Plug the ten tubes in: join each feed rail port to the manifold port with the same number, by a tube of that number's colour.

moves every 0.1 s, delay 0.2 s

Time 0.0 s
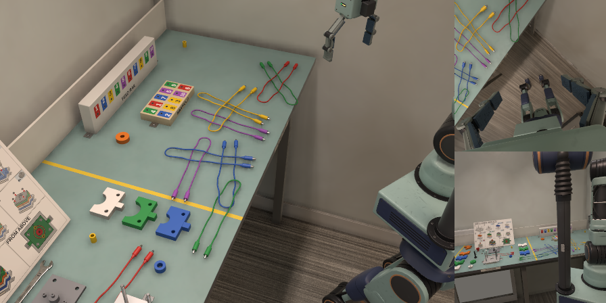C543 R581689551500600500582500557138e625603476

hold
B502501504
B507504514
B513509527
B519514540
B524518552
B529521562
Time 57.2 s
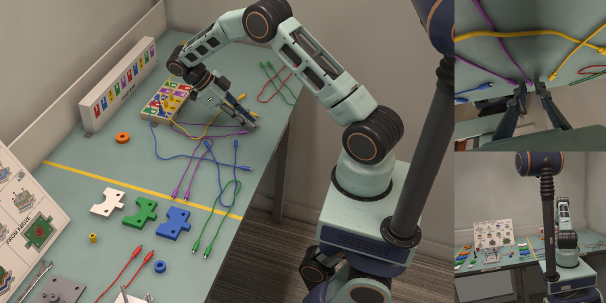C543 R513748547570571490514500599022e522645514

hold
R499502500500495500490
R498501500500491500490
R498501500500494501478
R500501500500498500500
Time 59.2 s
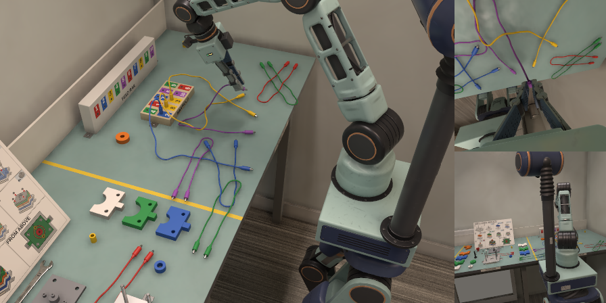C543 R502710553536593509519483597011e544616498

R464484529511506524500
R463497531510506525500
R461508531509506526500
R461516530508506526500
R461523526508505526500
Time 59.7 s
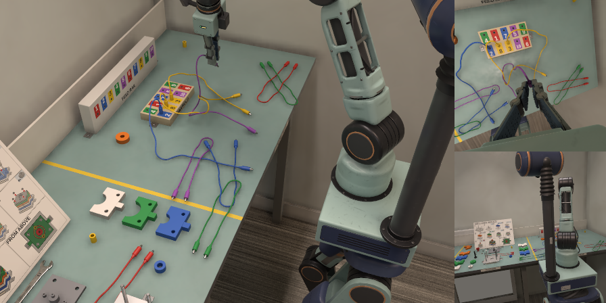C543 R483702568494597525540479590011e552612495

R462531520507505527500
R465538515506505527500
R474546510505505525500
R485552505505504522500
R494551501503502516500
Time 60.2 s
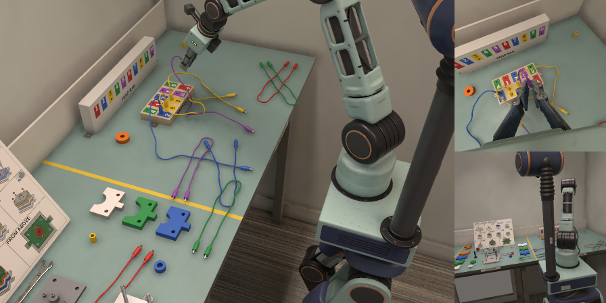C543 R463720578454580538556493583011e551616503

R498543499501501509500
R495526500
R490510502
R493502502
R498500500500500500500
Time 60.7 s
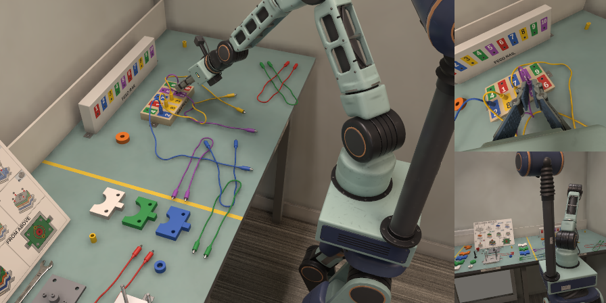C543 R460737579442570541558500581011e550624516

hold
R500500500
hold
hold
hold
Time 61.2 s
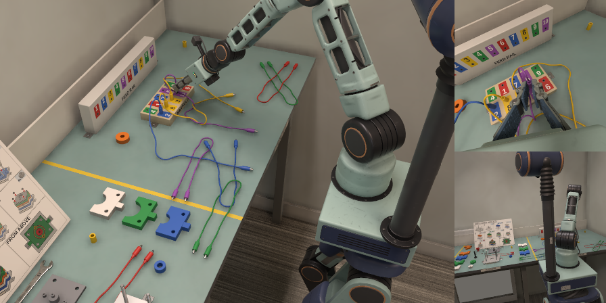C543 R459737579442570541558500581011e549624516

hold
R499501500
R499502501
R499504501
R500504500
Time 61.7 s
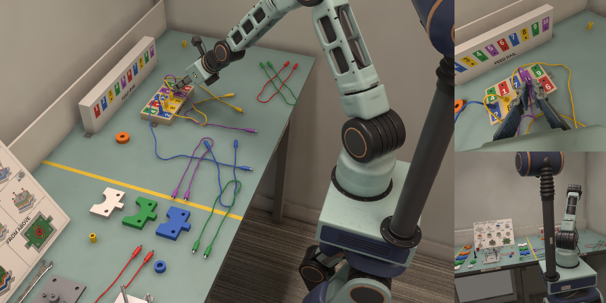C543 R459737579442571541558500581011e549625516

R501505499499500499500
R501507499
R501508499
R501509499
R501510499498500498500
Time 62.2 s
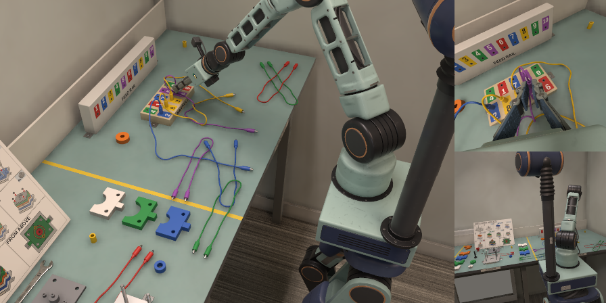C543 R459738580442570542558500581011e549625517

hold
hold
hold
R502515499498500497500
R503521498497500497500
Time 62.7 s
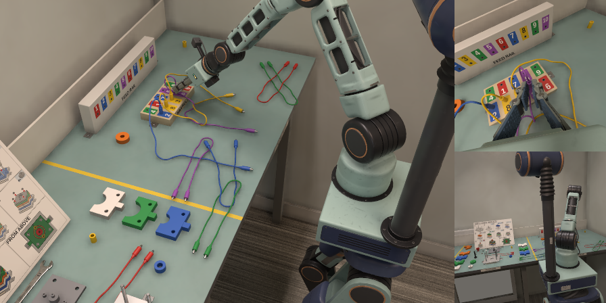C543 R459738579442570541558500581011e549625517

R503525498496500496500
R504527498
R503526498
R503524498495500495500
R502524499
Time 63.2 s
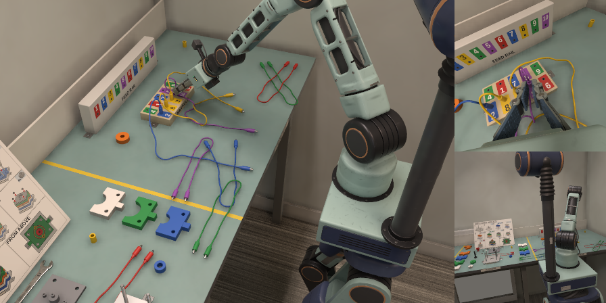C543 R459740579442570542558500581011e548626518

hold
R501524499
R501524500
hold
R501523499
R501517499497500497500
R500510500499500498500
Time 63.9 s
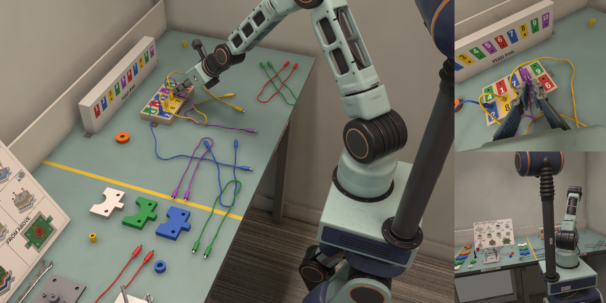C543 R459740580442571541558500581011e548627518

R500504500500500499500
R499499500500500500500
R499498501
hold
hold
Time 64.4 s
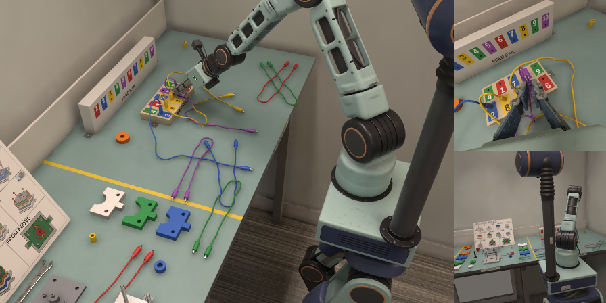C543 R459740579442570541558500581011e548626517

R499498500501500500511
hold
hold
hold
R501498500
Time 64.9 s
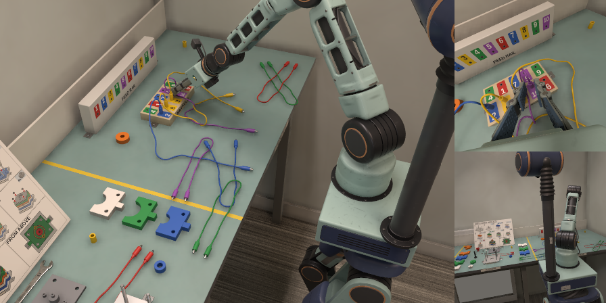C543 R459739579442570542558499581022e548626517

R502492499
R504481498
R505470496502498499500
R506460494506494495500
R507453494512489490500
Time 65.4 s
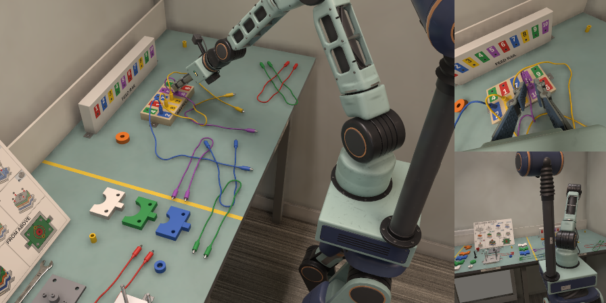C543 R460733579442570542558499582022e550623515

R508452495517485486500
R511456498519483484500
R517466506520481483500
R526480517520481482500
R533491525520482481500
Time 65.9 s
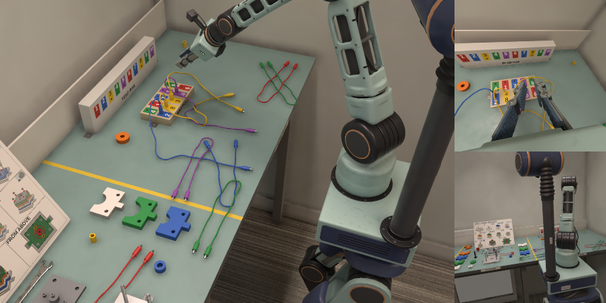C543 R466708577447570548527460588022e558610495

R534498526520482481500
R534502527519481481500
R534505528519481480500
R534508528518482479500
R532510526518483479500
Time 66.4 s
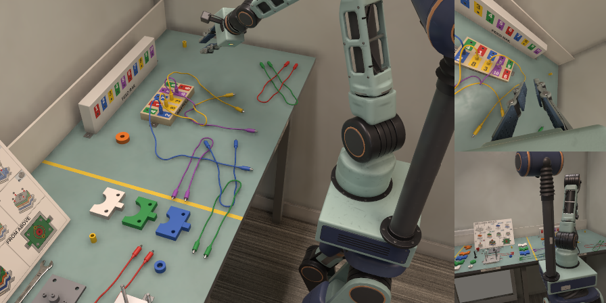C543 R485706592453568557477429566022e564609498

R534511526518483479500
R533511525517482478500
R534512524516483478500
R534515524517483477500
R533517523517483477500
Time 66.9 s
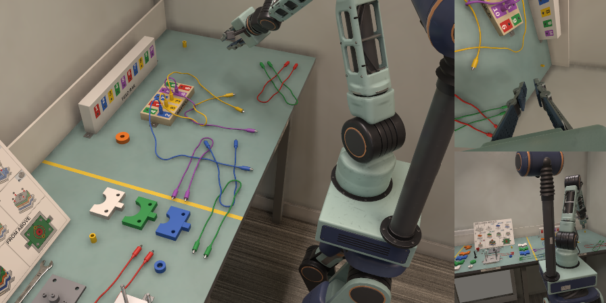C543 R503713607459565564431432526022e561611501

R533518523516484476500
R534519522515485476526
R533520521516484475500
R533523521515485476500
R534526522513486477500
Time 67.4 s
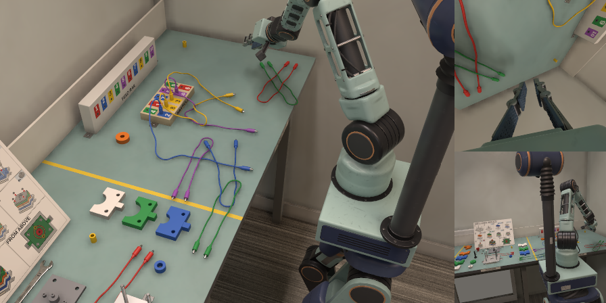C543 R521723619466561572407468482029e545620506

R532529520510489481500
R527530516507494489500
R519526511504498495500
R511520506
R504512502500500499500
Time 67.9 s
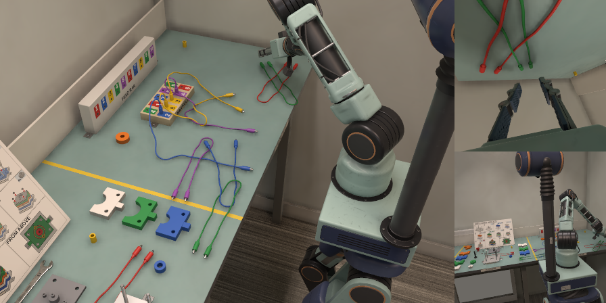C543 R535737628469557576407499463048e534634516

hold
R500501500
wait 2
R499500500500500500474
hold
R500500500
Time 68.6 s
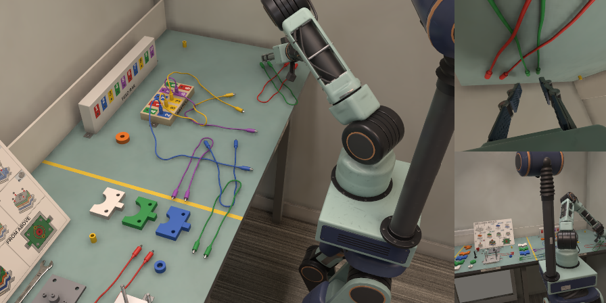C543 R537742629470558576407500463048e532639520

hold
hold
hold
R500502501500502500500
R499506503500504500500
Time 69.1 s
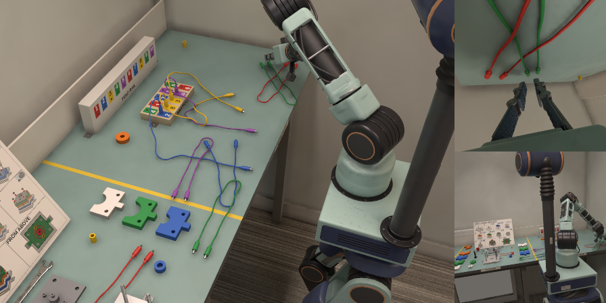C543 R537742629470558576407500463022e532639520

R498511503500504500500
R499515502500503500500
R500515501
R500511500
R500506500
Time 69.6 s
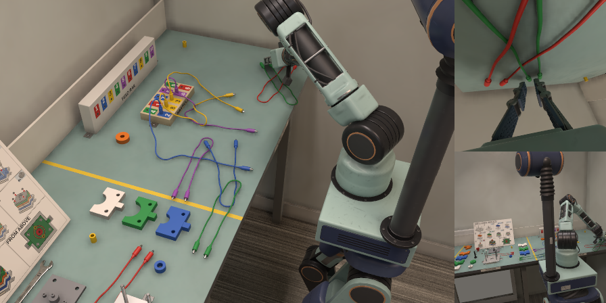C543 R536748630474558577405500468022e528644521

hold
hold
R500501500500500500478
hold
hold
hold
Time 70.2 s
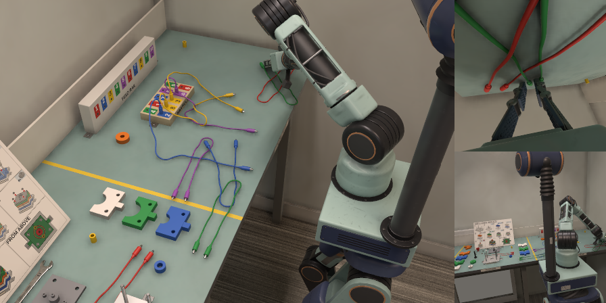C543 R536749630474557578405500468015e528646521

hold
hold
hold
hold
R499494500
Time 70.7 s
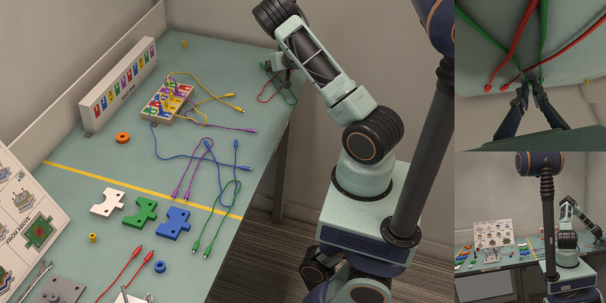C543 R536749630474557578405500468010e528646521

R498485500
R492472499499502502500
R484463498496504506500
R475460497492508513500
R469461498488513520500
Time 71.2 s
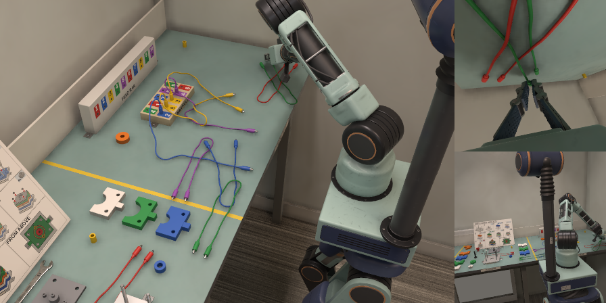C543 R532738630474558577404495471010e532636516

R465467497486516523500
R465471497485517523500
R468477497486516521500
R473481497489514518500
R473485496490513516500
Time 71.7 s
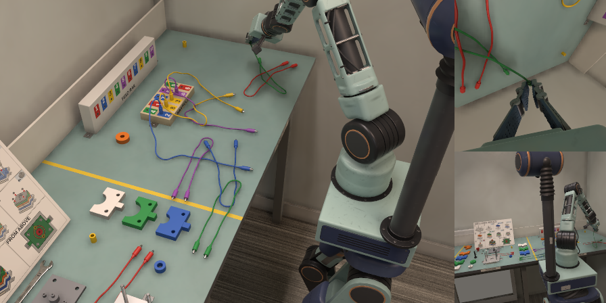C543 R515721628471566569411456506010e556620514

R465487493488514518500e525502512
R459488490485518521500e509504509
R454491487483520522500e496506507
R452493486482521522500e489507506
R454497485482521521500
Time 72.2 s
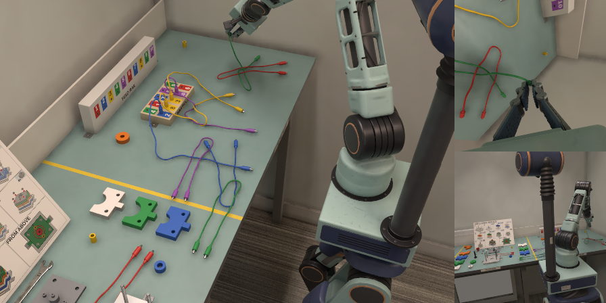C543 R496713624468572561439435545010e565621519

R455499485482522521500
R456500483483522520500
R457501482482523519500
R459502479482524518500
R461504476481524517500
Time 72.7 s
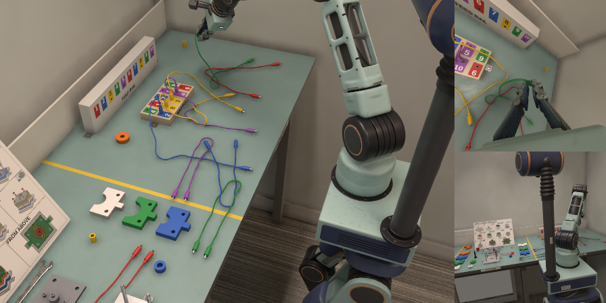C543 R472712614463579549491444583010e555626521

R466506472481523516500
R469508468481524516500
R474516467481524514500
R478526469482523512500
R487536481486517509500
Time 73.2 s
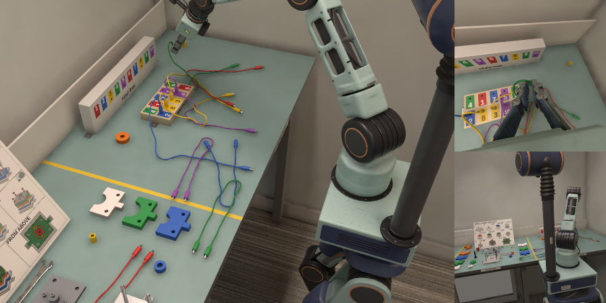C543 R453717598458583537544482588010e544628517

R495541493491510506500
R500534500496505503500
R501523501
R500511499
R500503500500500500500
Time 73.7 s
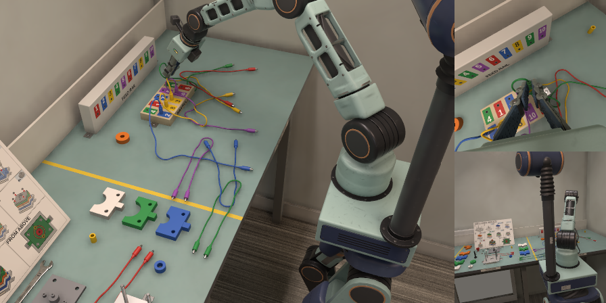C543 R450735593457584532560500580010e539634520

hold
hold
hold
R500497500
R500493500
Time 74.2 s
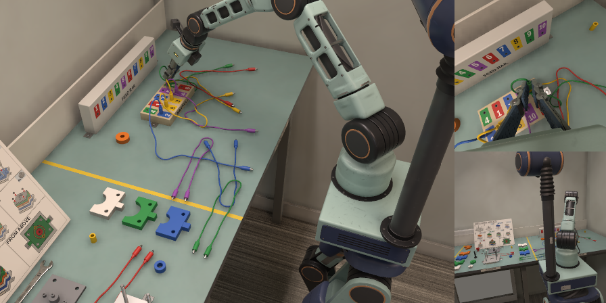C543 R450736593457584532560500580010e538634520

R499487501
R496485502
R490491505
R486501508
R490514506499500500500
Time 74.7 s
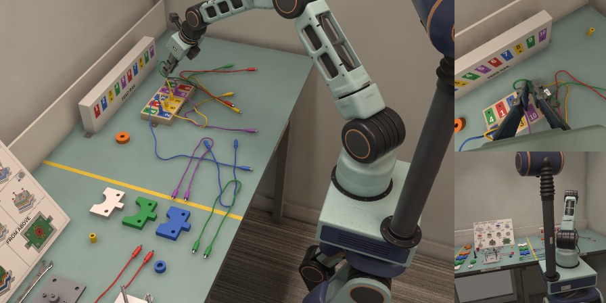C543 R449730594457584532560500580010e539633519

R497522501
R506516496500500501500
R512506493
R512500494
R508500496
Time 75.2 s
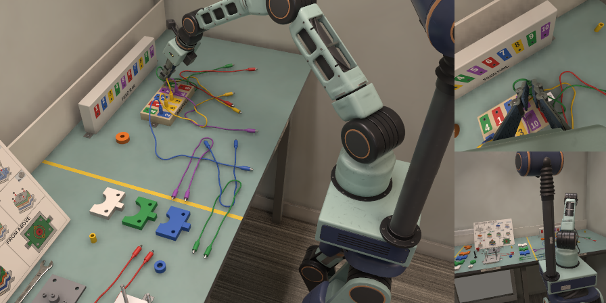C543 R448737594457584532560501580010e537637522

hold
R501500499
hold
hold
R500501500
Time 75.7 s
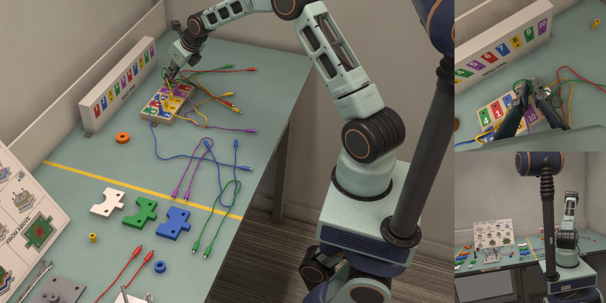C543 R450737593457585531560501580010e538635521

hold
R500503500
R500504499
R500506499499500500500
R500508499498500499500
R501509499
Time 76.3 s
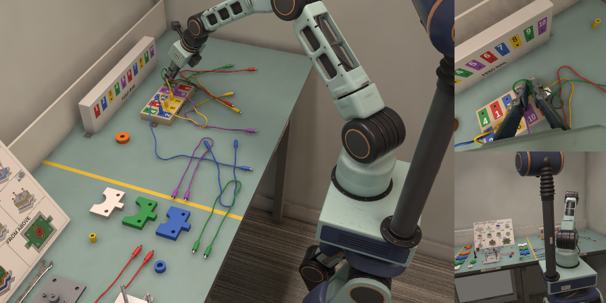C543 R450738593456584532560501580010e538636521

R501510499
R501511499
hold
hold
hold
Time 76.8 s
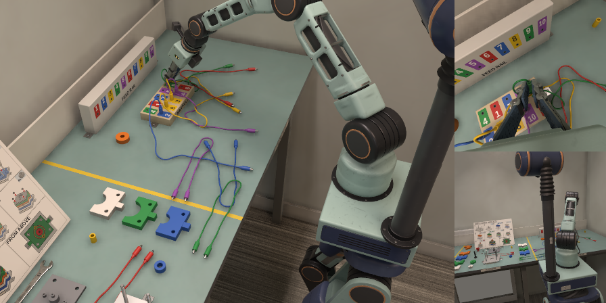C543 R450738593456584531560502580010e538636522

R502516499498500497500
R503523498497500496500
R503528498
R504531498496499496500
R504532498
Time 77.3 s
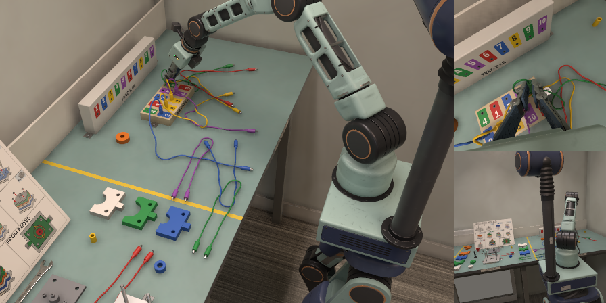C543 R450739593456584531560502580010e538637522

R503530498
R502527498
hold
R501527499496500495500
hold
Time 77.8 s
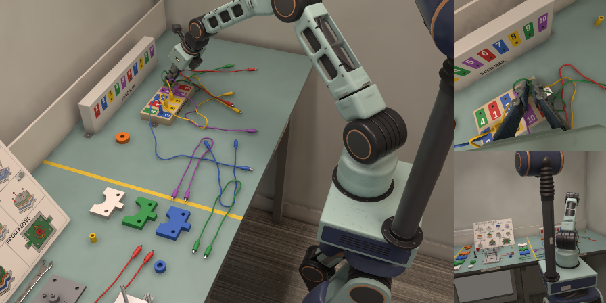C543 R450740593456584531560502580010e538638523

hold
R502526499
R501519499497500497500
R501511499499500498500
R500504499499500499500
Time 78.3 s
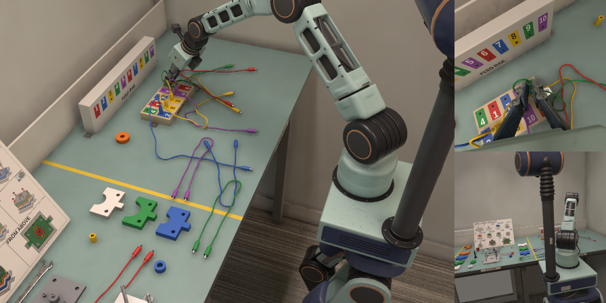C543 R450740593456585531560501580010e538638523

R500499499500500500500
R500498499
hold
hold
R500500500
hold
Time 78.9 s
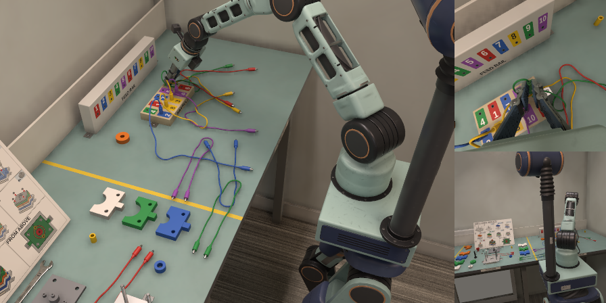C543 R450740593457584531560501580010e538636522

hold
hold
R500500499500500500512
hold
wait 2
R500497500
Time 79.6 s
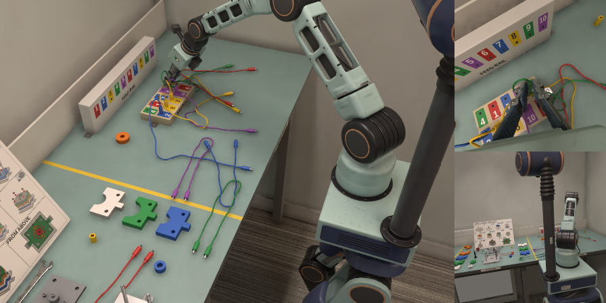C543 R450740593457584531560501580023e538636522

R501490500
R502481499501500501500
R503471497503497502500
R505464496507493504500
R507461496514486506500
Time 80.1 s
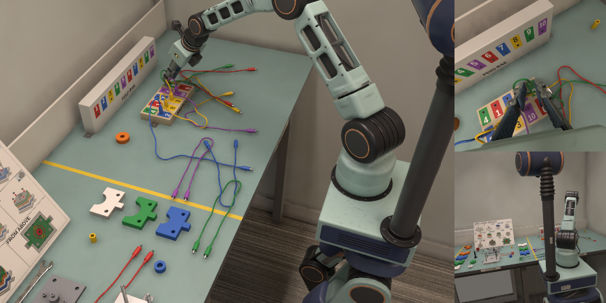C543 R450734593456584532559501580023e541632520

R508461495521481507500
R507463496525479505500
R507466492527479501500
R509471483528480496500
R511479474527482490500
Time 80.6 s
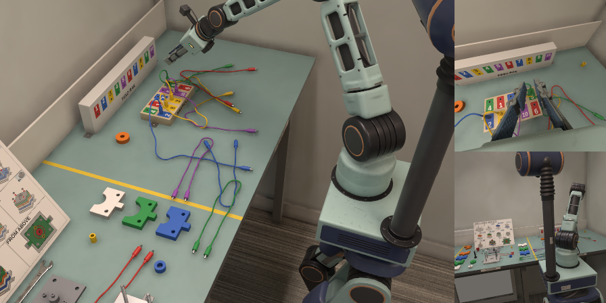C543 R454713590437565542533474591023e560620516

R512490467526484485500
R513499465525485483500
R514503465524486483500
R514506467523487482500e489491459
R513508468522488481500
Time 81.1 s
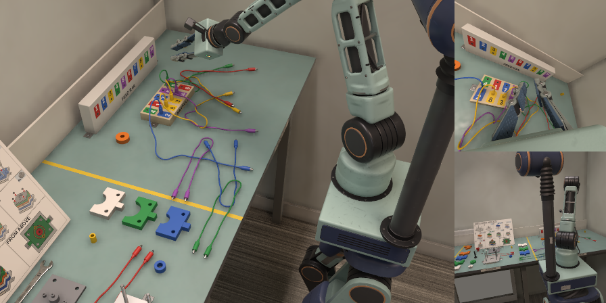C543 R461706574434556551494429570023e556609492

R513510469521488480500
R513511468521487478500
R513514467522487476500
R512515467522487475500
R513517467521486473500
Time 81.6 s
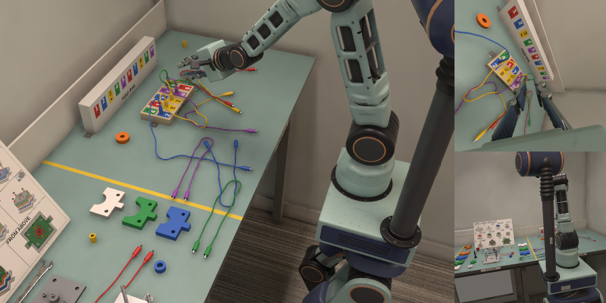C543 R469711556441555559452417530023e553607474

R513518468520486473500
R512519469519487472526
R511521469518487472500
R511523469517487471500e476518449
R512525470516487471500e472530430
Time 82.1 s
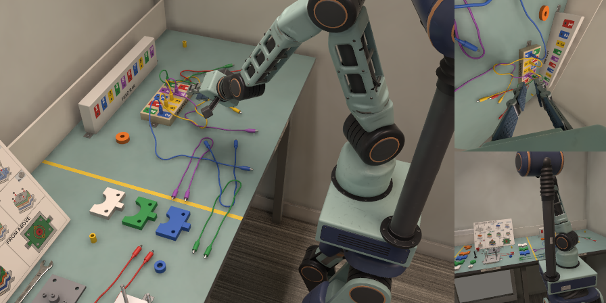C543 R476721539453557568415449485027e546610455

R511526469514488473500e475544415
R510527472510491481500e481548425
R509528478506495489500e486543446
R507525487502498494500e489531469
R503518493e491518486
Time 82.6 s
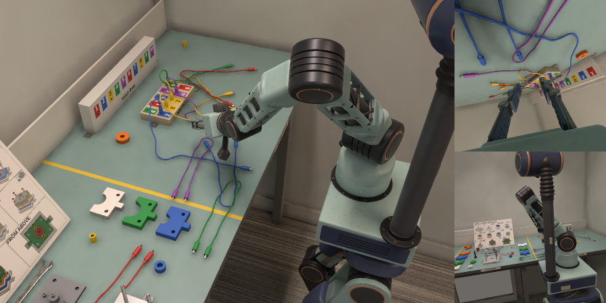C543 R483735523464557574409496458049e535631419

R501510497e495508496
Re498502500
R500500500500500500500
hold
R500500500500500500468
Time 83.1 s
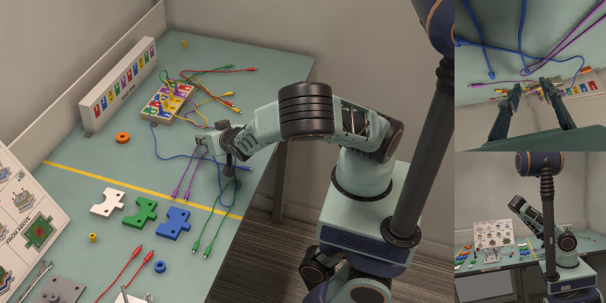C543 R485741520465557574409500458049e532636415

hold
hold
hold
hold
hold
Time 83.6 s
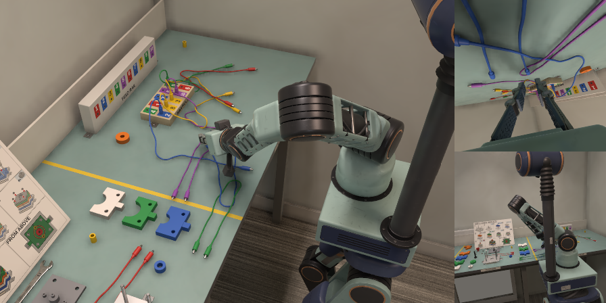C543 R485741520465557574409500458016e532636415

hold
R498502504500501500500
R496505508500502500500
R496510508e486511502
R497514505
R498514502
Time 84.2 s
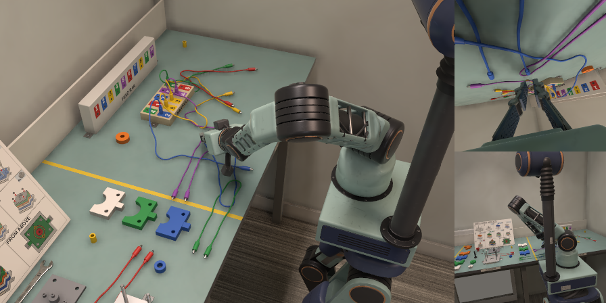C543 R483743523467557575409500459017e528639415

R499510501
R498505499
R497501498e501507493
R494500497
R492500496
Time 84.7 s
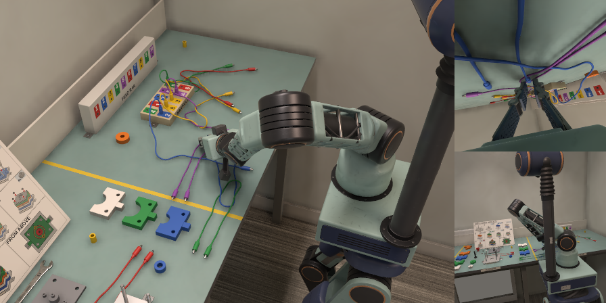C543 R482749523467557575409500459017e525643415

R493500497
R495500498
R498500499
R502500500
R503500498
